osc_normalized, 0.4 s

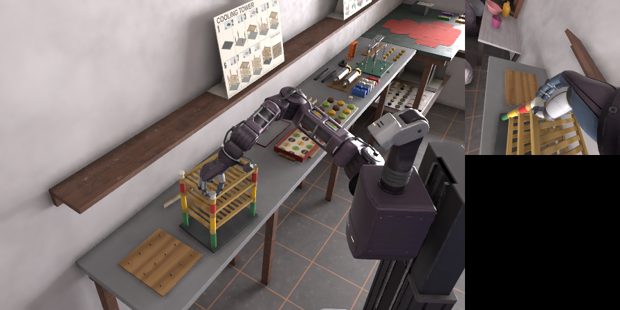R 522 -104 259, 0 0 -100, 96 28 0, 17, tips 13 24 105, 20 53 105, 5 53 106, -8 34 55, -18 33 50. Base. Camera 431 783 1090, 3 -79 -61, -100 -4 1

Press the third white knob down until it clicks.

[-0.001, 0.004, 0.036, 0.000, 0.000, 0.000, 0.98, 0.002, 0.018, -0.008, -0.001, -0.024, -0.005, 0.002, -0.025, -0.011, 0.000, -0.005, -0.015, 0.007, 0.000, -0.009, 0.000, 0.000, 0.000]
